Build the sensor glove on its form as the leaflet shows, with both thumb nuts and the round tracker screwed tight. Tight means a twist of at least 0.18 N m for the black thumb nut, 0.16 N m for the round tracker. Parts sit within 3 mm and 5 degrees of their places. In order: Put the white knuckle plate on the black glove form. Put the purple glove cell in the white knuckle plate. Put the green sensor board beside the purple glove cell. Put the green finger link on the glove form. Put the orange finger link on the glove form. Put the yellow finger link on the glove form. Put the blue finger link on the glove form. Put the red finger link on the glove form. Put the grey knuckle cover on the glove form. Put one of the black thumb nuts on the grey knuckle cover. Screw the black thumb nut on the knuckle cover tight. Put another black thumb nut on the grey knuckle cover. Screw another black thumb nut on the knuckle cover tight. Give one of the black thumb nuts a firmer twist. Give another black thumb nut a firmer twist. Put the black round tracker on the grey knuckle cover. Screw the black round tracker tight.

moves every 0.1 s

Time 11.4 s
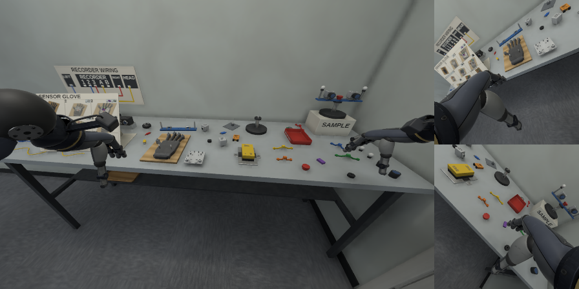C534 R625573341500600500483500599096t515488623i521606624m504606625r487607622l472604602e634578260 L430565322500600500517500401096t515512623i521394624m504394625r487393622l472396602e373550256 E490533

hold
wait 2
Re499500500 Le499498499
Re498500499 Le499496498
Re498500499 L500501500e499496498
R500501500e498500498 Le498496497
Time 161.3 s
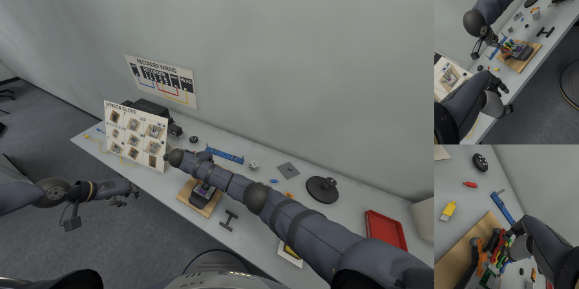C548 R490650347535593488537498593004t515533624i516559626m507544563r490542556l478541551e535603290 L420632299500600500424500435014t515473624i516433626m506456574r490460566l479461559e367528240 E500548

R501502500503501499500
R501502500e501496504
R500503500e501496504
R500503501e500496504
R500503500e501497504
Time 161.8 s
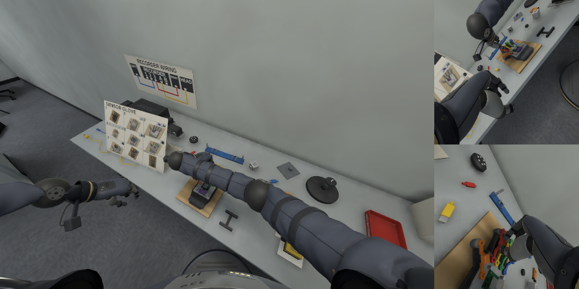C548 R490651347536593491538495592004t515533624i516559626m507544563r490542556l478541551e536601292 L420633299500600500424500435014t515473624i516433626m506456574r490460566l479461559e367528240 E500548

R500503500t503511497m500501500r500501499l500501499e501497503
R501503500e501497503
R501502500e500497503
R500501500e500499501
hold
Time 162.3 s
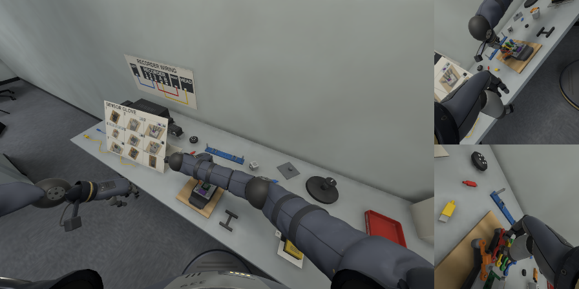C548 R490653347536593491538495592004t516533624i516558626m507545562r490543555l478542550e536600293 L420633299500600500424500435014t515473624i516433626m506456574r490460566l479461559e367528240 E500548

hold
Rt501509498i501490497
Rt500504499i500496499
Rt500499500i500501500e500497503
Rt500498500i500502500
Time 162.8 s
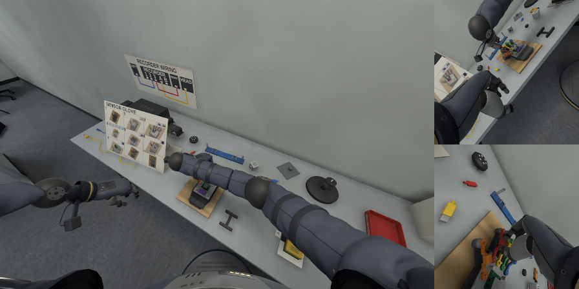C548 R490653347535593491538495592006t515532624i516560626m507545562r490543555l478542550e536599293 L420633299500600500424500435014t515473624i516433626m506456574r490460566l479461559e367528240 E500548

Rt501497500i500503500
Rt501496500i500504500
Rt500495500i499507500m500498503r500499504l501498503
Rt499498500m500499504l500499503
Rt499499500i499503499m499499507r500498507l501498506
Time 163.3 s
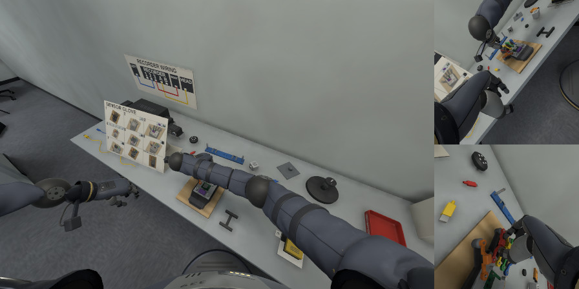C548 R490653347535593491538495592014t516526624i515567626m507544565r490542558l478541553e536599294 L420633299500600500424500435014t515473624i516433626m506456574r490460566l479461559e367528240 E500548

Rr500499504l500499503
Rm500500503r500500504
Rm500500502r500500502l500500502
Rm500500502r500500502e501496504
R500499500m500500502r500500502
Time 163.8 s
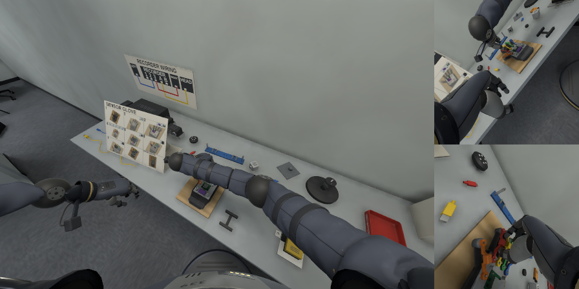C548 R490653347535593490538495592015t515526624i515568625m506543571r490541564l478540557e536598294 L420633299500600500424500435014t515473624i516433626m506456574r490460566l479461559e367528240 E500548

R500497500m500500502l501500502e501495505
R500490500m500500502r500499501e503491509
R501480500m500500502e505487512
R501474500e507482515
R501473500e506478517
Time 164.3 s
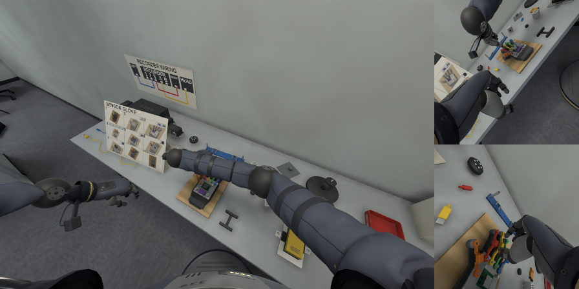C548 R490645347535593491538495592014t515526624i515568625m507543573r490540566l479540559e539592300 L420633299500600500424500435014t515473624i516433626m506456574r490460566l479461559e367528240 E500548

R500481500e503484511
hold
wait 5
R501500500
hold
hold
